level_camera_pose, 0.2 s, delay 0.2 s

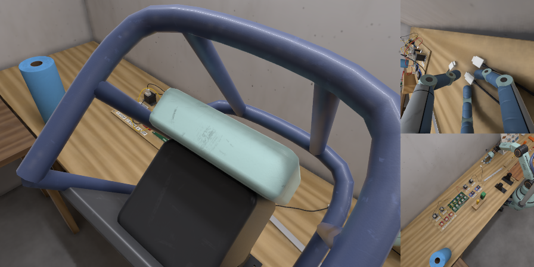R 561 794 450, -43 62 66, 34 79 -52, 31, tips 0 -23 146, 20 12 147, -20 12 147. Base. Camera 1679, 3 69 73, 100 -4 0
R640698362457562566534579448031t500500500i500500500m500500500 B500500500

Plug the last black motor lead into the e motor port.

R639699364457562566534579449031
